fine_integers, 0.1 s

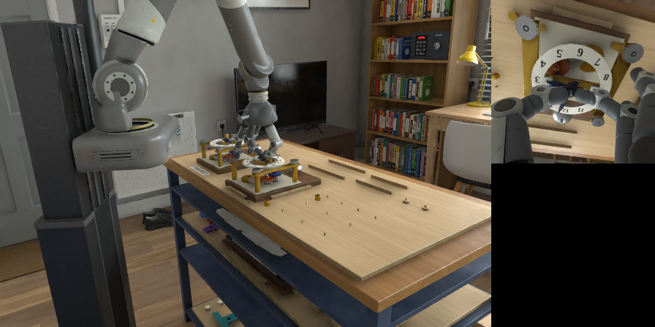R 401 235 119, 4 2 -100, -64 77 -1, 9, tips 0 -19 158, 30 94 176, 0 13 160, -30 96 176. Base. Camera 357 -942 461, -1 95 -30, 100 -1 -5
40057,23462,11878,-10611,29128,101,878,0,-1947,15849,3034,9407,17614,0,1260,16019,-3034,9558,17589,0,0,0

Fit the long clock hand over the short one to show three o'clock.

40009,23390,11717,-10616,29127,106,1001,0,-2099,15849,3034,9418,17606,0,1409,16019,-3034,9650,17586,-5,1,3
